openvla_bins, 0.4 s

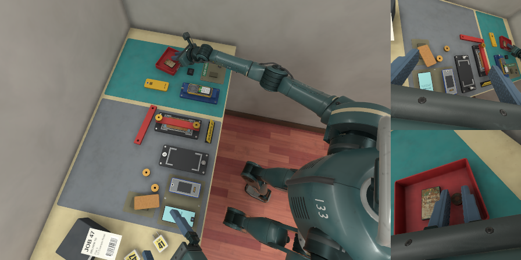R -99 -368 1013, -67 -21 71, 56 -77 30, 19. L -79 247 475, -52 -39 76, 55 -83 -6, 110. Base. Camera 841, 2 -35 -94

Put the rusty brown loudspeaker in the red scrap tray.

128 128 129 128 128 126 78 128 128 128 128 128 128 255 128 128 128
